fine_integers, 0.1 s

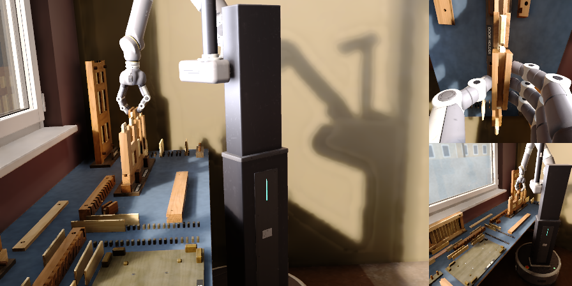R 434 250 300, 5 4 -100, 54 84 6, 25, tips 0 -25 175, 30 23 178, 0 23 178, -30 23 178. Base. Camera -1325 981 529, 82 -53 -21, -55 -83 -4
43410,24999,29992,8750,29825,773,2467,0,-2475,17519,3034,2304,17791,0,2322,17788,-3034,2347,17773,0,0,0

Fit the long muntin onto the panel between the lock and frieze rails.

43407,25001,28918,8747,29824,785,966,0,-976,16941,3034,1463,17561,0,1379,17494,-3034,1520,17549,2,0,0
